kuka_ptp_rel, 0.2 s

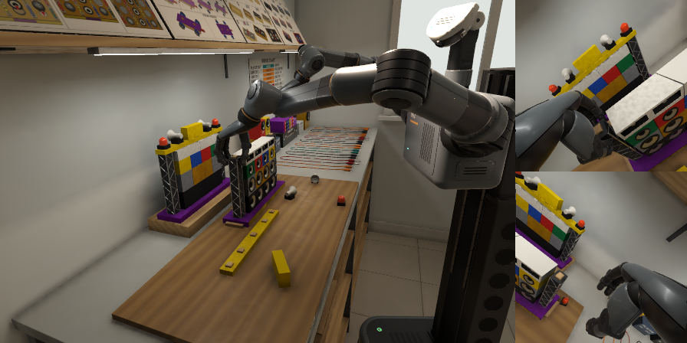R joints 113 104 -93 109 -92 75 -133, 523 -317 297, 0 1 -100, 95 -31 0, 54, tips 17 12 124, 27 82 125, 6 82 125, -16 82 121. L joints 110 54 -101 94 88 -46 48, 685 48 223, 2 -2 -100, -93 35 -2, 31, tips 17 -23 123, 26 -70 124, 6 -70 124, -14 -66 121. Torso joints 629. Base. Camera 544 947 508, 8 -94 -34, -100 -6 -5

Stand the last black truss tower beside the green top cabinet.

R: GRIP(54.0)
L: PTP_REL {A1 1.15, A2 0.52, A3 1.87, A4 -1.09, A5 2.80, A6 -2.66, A7 -2.62}
L: GRIP(42.2)
L: SET_thumb({thumb_x 0.0, thumb_y 2.4, thumb_z 0.0})
L: SET_index({index_x 0.6, index_y -2.6, index_z 0.0})
L: SET_middle({middle_x 0.0, middle_y -2.2, middle_z 0.0})
L: SET_ring({ring_x -0.6, ring_y -7.4, ring_z 0.0})
